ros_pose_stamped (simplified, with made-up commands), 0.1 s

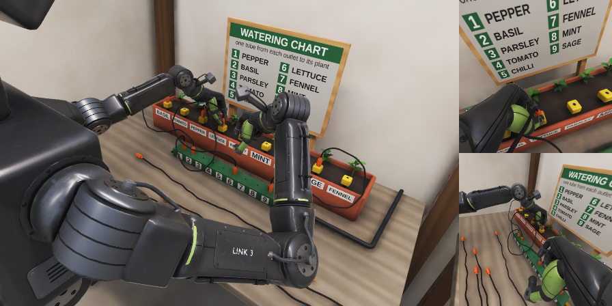R 495 -102 229, -22 38 -90, 80 60 6, 27, tips 16 18 107, 16 76 107, 6 44 74, -10 41 66, -21 39 60. L 712 95 142, 7 -42 -91, -100 -6 -5, 0, tips 18 -36 124, 17 -57 125, 6 -45 63, -10 -43 55, -22 -42 50. Base. Camera -97 -470 664, 70 45 -56, 58 -81 8
right_pose: {position: {x: 0.4952, y: -0.1016, z: 0.2288}, orientation: {x: -0.429, y: -0.875, z: -0.125, w: 0.189}}
right_gripper: {position: 0.0269}
right_thumb: {thumb_x: 0.0162, thumb_y: 0.0178, thumb_z: 0.1066}
right_index: {index_x: 0.0162, index_y: 0.0758, index_z: 0.1075}
right_middle: {middle_x: 0.0064, middle_y: 0.0436, middle_z: 0.0742}
right_ring: {ring_x: -0.0097, ring_y: 0.0407, ring_z: 0.0663}
right_little: {little_x: -0.0210, little_y: 0.0387, little_z: 0.0599}
left_pose: {position: {x: 0.7122, y: 0.0945, z: 0.1425}, orientation: {x: 0.706, y: -0.674, z: 0.173, w: 0.130}}
left_gripper: {position: 0.0002}
left_thumb: {thumb_x: 0.0181, thumb_y: -0.0363, thumb_z: 0.1240}
left_index: {index_x: 0.0165, index_y: -0.0575, index_z: 0.1253}
left_middle: {middle_x: 0.0063, middle_y: -0.0454, middle_z: 0.0626}
left_ring: {ring_x: -0.0100, ring_y: -0.0433, ring_z: 0.0554}
left_little: {little_x: -0.0220, little_y: -0.0419, little_z: 0.0504}
base: {forward: 0.0000, left: 0.0000, turn_left: 0.000}

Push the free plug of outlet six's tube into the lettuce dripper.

right_pose: {position: {x: 0.4958, y: -0.1015, z: 0.2287}, orientation: {x: -0.429, y: -0.875, z: -0.125, w: 0.189}}
right_gripper: {position: 0.0274}
right_thumb: {thumb_x: 0.0165, thumb_y: 0.0176, thumb_z: 0.1063}
right_index: {index_x: 0.0166, index_y: 0.0763, index_z: 0.1071}
right_middle: {middle_x: 0.0064, middle_y: 0.0435, middle_z: 0.0740}
right_ring: {ring_x: -0.0097, ring_y: 0.0407, ring_z: 0.0657}
right_little: {little_x: -0.0208, little_y: 0.0386, little_z: 0.0599}
left_pose: {position: {x: 0.7106, y: 0.0951, z: 0.1332}, orientation: {x: 0.708, y: -0.674, z: 0.164, w: 0.134}}
left_gripper: {position: 0.0000}
left_thumb: {thumb_x: 0.0186, thumb_y: -0.0638, thumb_z: 0.1119}
left_index: {index_x: 0.0212, index_y: -0.0297, index_z: 0.1117}
left_middle: {middle_x: 0.0063, middle_y: -0.0447, middle_z: 0.0633}
left_ring: {ring_x: -0.0103, ring_y: -0.0427, ring_z: 0.0556}
left_little: {little_x: -0.0216, little_y: -0.0419, little_z: 0.0504}
base: {forward: 0.0001, left: 0.0000, turn_left: 0.000}
